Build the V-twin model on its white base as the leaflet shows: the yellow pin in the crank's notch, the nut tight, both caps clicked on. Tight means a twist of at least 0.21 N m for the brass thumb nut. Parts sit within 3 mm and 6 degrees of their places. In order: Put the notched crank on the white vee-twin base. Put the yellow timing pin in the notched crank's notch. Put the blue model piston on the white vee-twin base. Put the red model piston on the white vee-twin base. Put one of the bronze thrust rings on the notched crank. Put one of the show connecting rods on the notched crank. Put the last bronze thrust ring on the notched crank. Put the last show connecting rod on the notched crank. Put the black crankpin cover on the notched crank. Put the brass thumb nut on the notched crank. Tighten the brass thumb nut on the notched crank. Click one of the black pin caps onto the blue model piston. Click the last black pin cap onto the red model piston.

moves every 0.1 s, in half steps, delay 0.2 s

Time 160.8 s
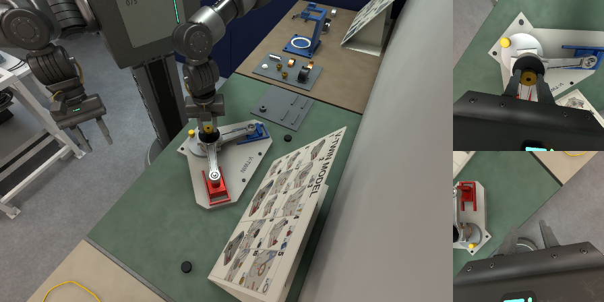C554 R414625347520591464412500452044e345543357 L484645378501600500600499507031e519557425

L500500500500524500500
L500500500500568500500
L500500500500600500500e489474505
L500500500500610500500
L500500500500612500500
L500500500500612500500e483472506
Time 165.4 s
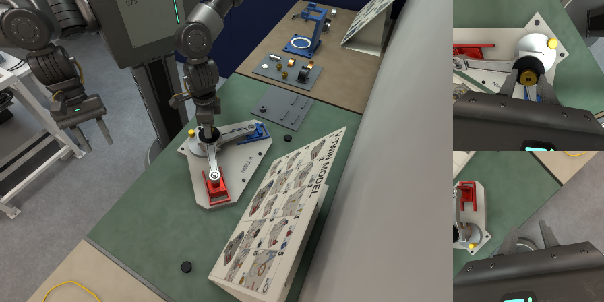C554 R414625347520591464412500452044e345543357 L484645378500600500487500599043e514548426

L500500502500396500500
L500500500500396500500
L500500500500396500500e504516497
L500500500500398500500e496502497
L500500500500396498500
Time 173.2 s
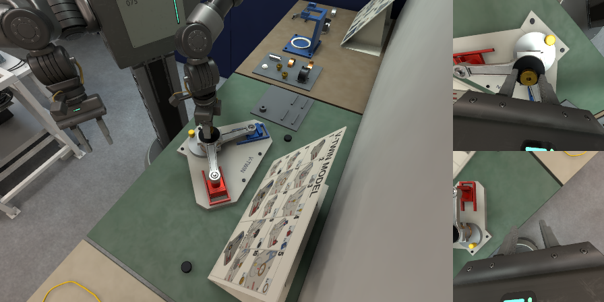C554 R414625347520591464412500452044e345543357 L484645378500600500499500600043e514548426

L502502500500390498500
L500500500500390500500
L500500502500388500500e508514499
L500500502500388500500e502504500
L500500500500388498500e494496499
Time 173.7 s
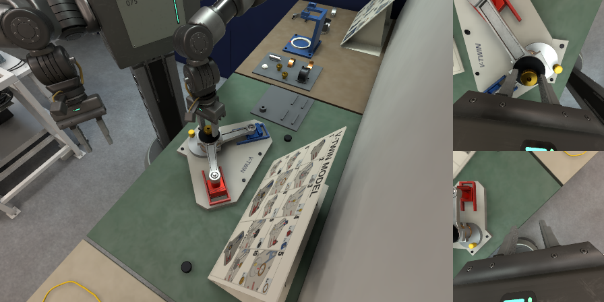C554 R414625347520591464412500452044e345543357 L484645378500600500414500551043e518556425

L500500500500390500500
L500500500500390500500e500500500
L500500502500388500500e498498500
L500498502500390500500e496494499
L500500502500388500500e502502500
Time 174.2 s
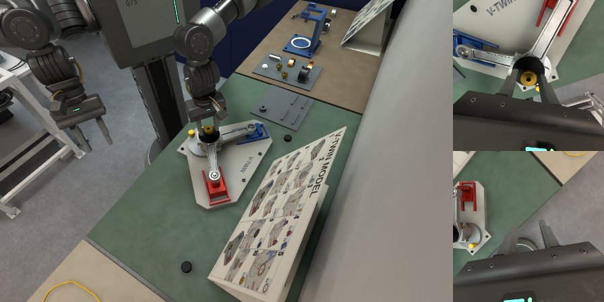C554 R414625347520591464412500452044e345544357 L484646378500600500412500453043e519557425

L500500500500386500500e500500500
L500500500500388500500e498498500
L500500500500388500500e498498500
L500500500500388500500e498498500
L500500500500390500500
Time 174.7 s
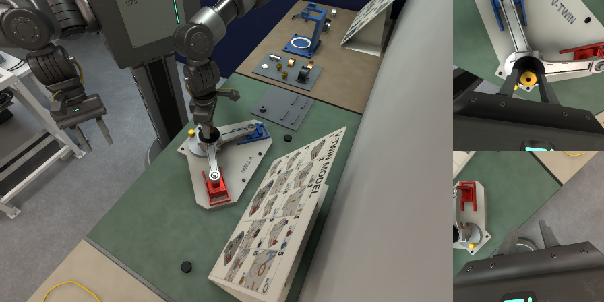C554 R414625347520591464412500452044e345543357 L484646378500600500494500400043e519556425

L500500500500390500500e500500500
L500500502500388500500e496496499
L500498502500388500500e500494502
L500500502500388500500
L502500500500396500500e504510499
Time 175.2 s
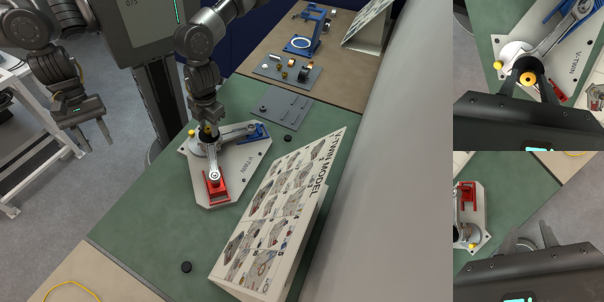C554 R414625347520591464412500452044e345544357 L484646378500600500582500443043e519556425

L502500500500434500500
L500500500500476500500
L498500500500496500500
L500500500500500500460
L500500500500500500460
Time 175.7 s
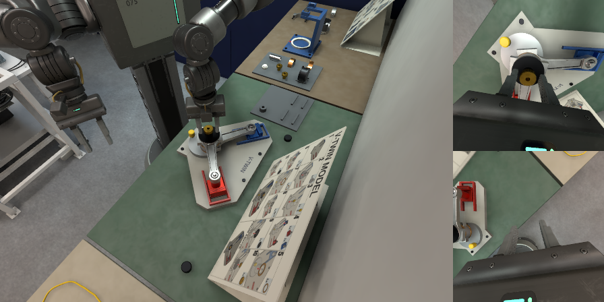C554 R414625347520591464412500452044e345543357 L484646378500600500600500510043e519558425

L500500500500500500460
L500500500500500500464
hold
hold
L502500500500508500500
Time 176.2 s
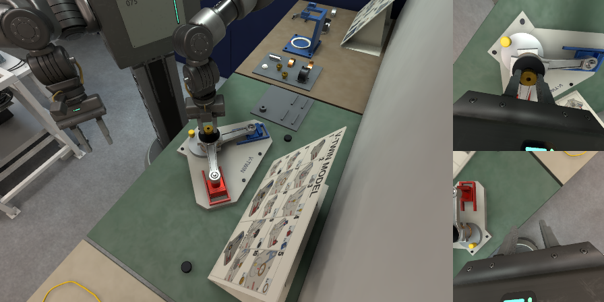C554 R414625347520591464412500452044e345544357 L484646378500600500599500510031e519558425

L502500500500546500500
L502500500500586500500e493476505
L502500500500606500500
L502500500500610500500
L502500500500610500500e485472504
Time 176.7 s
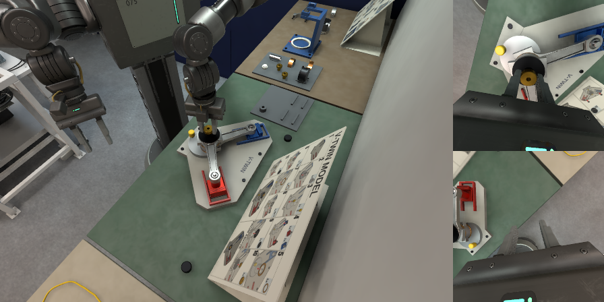C554 R414625347520591464412500452044e345543357 L484646378500600500595500469031e518556425

L502500500500610500500
L502500500500608500500
L502500500500608500500e481472506
L502500500500610500500
L502500500500610498500e490488503
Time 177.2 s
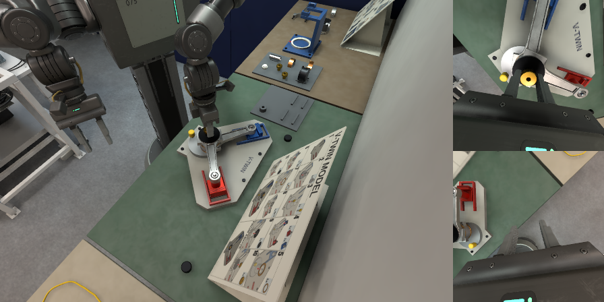C554 R414625347520591464412500452044e345543357 L484646378500600500525500403031e515549426

L502500500500612498500e498500500
L502500500500610500500
L502500500500608500500e498498500
L502500500500610500500e500498500
L502500500500608500500e500500500
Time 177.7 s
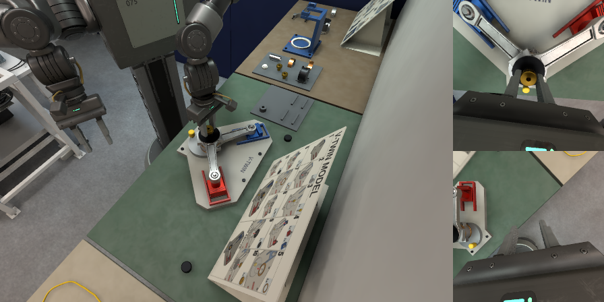C554 R414625347520591464412500452044e345544358 L484646378500600500431500427031e512545427

L502500500500608500500e502502500
L502500500500610500500e500502500
L502500500500610500500e498500500
L502500500500610500500e500500500
L500500500500610500500e498498500
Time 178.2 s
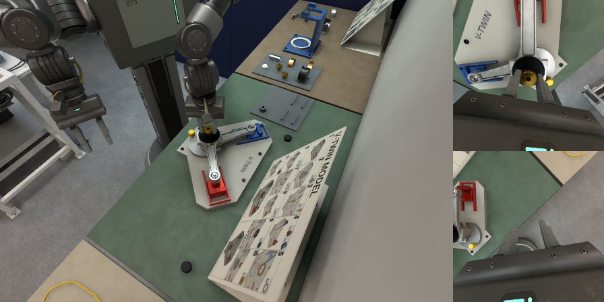C554 R414625347520591464412500452044e345544358 L484646378500600500404500528031e512545427

L500500500500610500500e498498500
L500500500500612500500e502502500
L500500500500610500500e500500500
L500500500500614500500e500500500
L500500502500614500500e498498500
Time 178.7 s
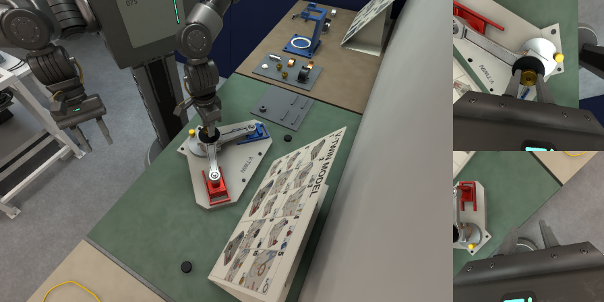C554 R414625347520591464412500452044e345544357 L484646378500600500461500592031e512546427

L498500502500606500500e500500500
L500500502500566500500
L499500504500526500500
hold
hold
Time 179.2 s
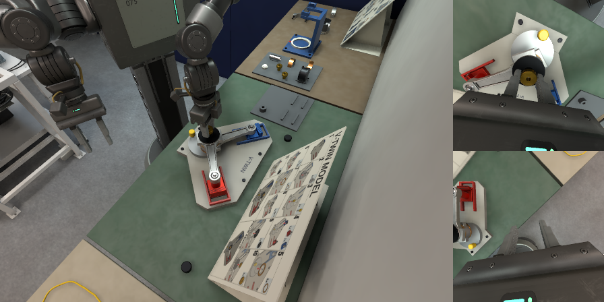C554 R414625347520591464412500452044e345543357 L484646378500600500538500592032e512545427

L500500502502522500500
L500500502502540500500
L500498502500532500500
hold
L502498502
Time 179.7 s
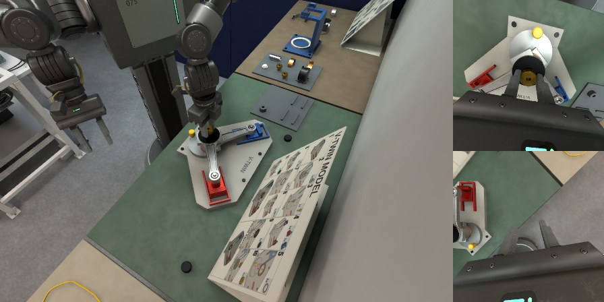C554 R414625347520591464412500452044e345543357 L484646378500600500554500584031e511545427

hold
hold
L502500502500522500500
L502500502500540500500
L499498504500532498500
L499498504500516498500
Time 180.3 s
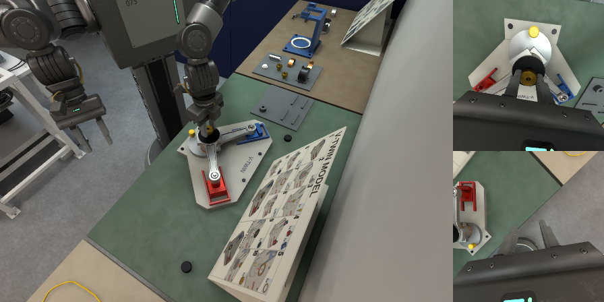C554 R414625347520591464412500452044e345543357 L484646378500600500563500577031e511544427

hold
hold
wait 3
L502498502500502500514
hold
hold
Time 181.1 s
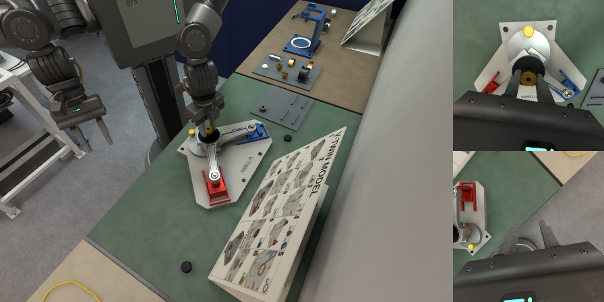C554 R414625347520591464412500452044e345543357 L484646378501600500571500571031e509543427

hold
hold
hold
hold
hold
L502474502
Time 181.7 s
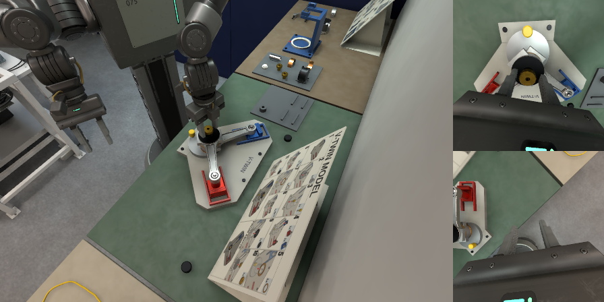C554 R414625347520591464412500452044e345543357 L484646378501600500571500570045e509543427

L506452501500496502507
L520456499499482504500
L534476499497470504500
L545494498497464506500
L547506498497464506500
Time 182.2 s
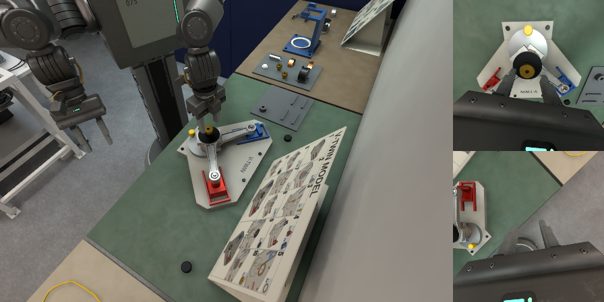C554 R414625347520591464412500452044e345544357 L487638378499600499565501576052e513538431

L547512498497462506500
L545512498495462505500
L545512498495464505500
L545512498495464505500
L547512498497462506500
